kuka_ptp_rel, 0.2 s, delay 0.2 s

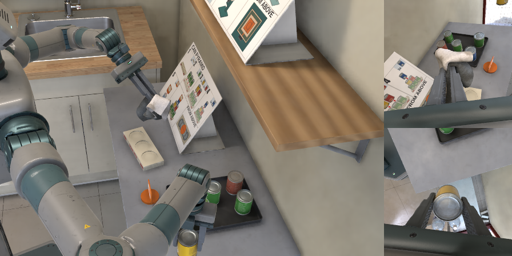R joints -6 99 -2 127 -88 78 -12, 396 -490 187, 0 0 -100, 76 -65 0, 57. L joints 63 43 -56 133 -112 65 8, 542 31 288, 36 -69 -63, -93 -33 -17, 10. Torso joints 776. Base. Camera 7 -1086 1225, 40 64 -65, 87 -49 6

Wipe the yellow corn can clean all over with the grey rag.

R: PTP_REL {A1 1.71, A2 -0.53, A3 -2.67, A4 1.72, A5 -1.47, A6 -0.55, A7 1.86}
R: GRIP(47.4)
L: GRIP(6.0)
